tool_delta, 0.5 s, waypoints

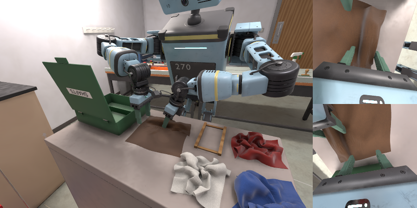R -75 341 567, 0 100 -1, -48 -1 -88, 64. L 37 396 602, -30 94 17, 49 -1 87, 57. Base. Camera 420, -2 44 90, 100 5 0

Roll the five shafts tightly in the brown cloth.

R501472502500500500500 L502490495500500500497 B500500500
